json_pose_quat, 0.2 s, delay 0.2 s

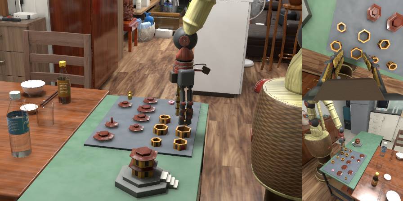R 455 34 99, -1 1 -100, 40 -92 -1, 69. Base. Camera 337 1301 649, 17 -92 -37, -98 -19 2
{"arm": {"position": [0.455, 0.034, 0.099], "rotation": [0.006, -0.979, -0.203, 0.003], "gripper": 0.069}, "base": [0.000, 0.000, 0.000]}

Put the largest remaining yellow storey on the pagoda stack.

{"arm": {"position": [0.449, 0.008, 0.080], "rotation": [0.001, -0.976, -0.218, 0.004]}}
